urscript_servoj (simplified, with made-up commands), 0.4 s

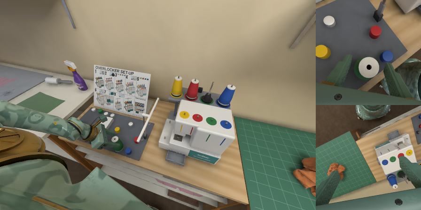R joints 154 29 -96 90 -94 143 -168, 323 -129 644, 0 0 -100, 0 100 0, 110. L joints 55 97 -106 124 27 -10 -141, 287 383 91, 47 -33 -82, -56 -83 1, 60. Torso joints 366. Base. Head 30 45. Camera 127 41 646, 62 35 -70, 50 -87 0
right: servoj([2.6849, 0.4997, -1.6761, 1.5660, -1.6414, 2.5025, -2.9355])
right: rq_move(0)
left: servoj([0.9545, 1.6984, -1.8587, 2.1615, 0.4635, -0.1731, -2.4667])
left: rq_move(115)
set_torso([0.366])
set_base([0.000, 0.000, 0.0000])
set_head([0.5187, 0.7785])

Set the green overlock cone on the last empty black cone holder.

right: servoj([2.6905, 0.4970, -1.6796, 1.5597, -1.6429, 2.5084, -2.9434])
left: servoj([0.9861, 1.6872, -1.8999, 2.1516, 0.3950, -0.1750, -2.4022])
set_torso([0.364])
